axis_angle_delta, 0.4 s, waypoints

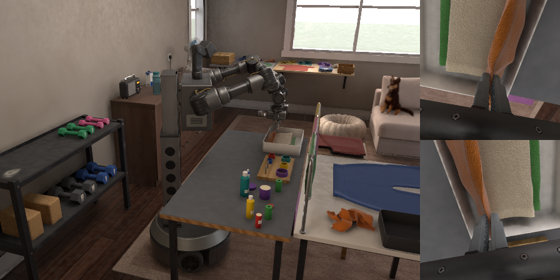R 542 -13 130, 0 0 -100, 95 -33 0, 6. L 591 133 130, 0 0 -100, -95 32 0, 5. Base. Camera 39 -2167 906, 4 93 -36, 100 -4 1

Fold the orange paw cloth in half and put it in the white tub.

right position: 2.0 -0.7 -1.0; gripper: 0.7
left position: 2.0 -0.7 -1.0; rotation: 0.10 -0.81 0.58 0.2; gripper: 0.4
base: 0.0 0.0 0.1
